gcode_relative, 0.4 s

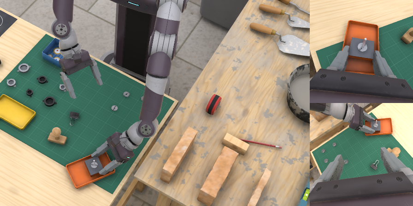R 522 76 193, 32 56 -76, 87 -50 0, 94. L 677 213 24, 59 -49 -64, -64 -77 0, 60. Camera 1377 569 1661, -52 -15 -84, -41 90 10

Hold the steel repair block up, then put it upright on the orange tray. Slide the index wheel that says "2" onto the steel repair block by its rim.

T2 G91 G1 X0.5 Y0.2 Z-2.8 A0.1 B0.3 C0.0 S74.7
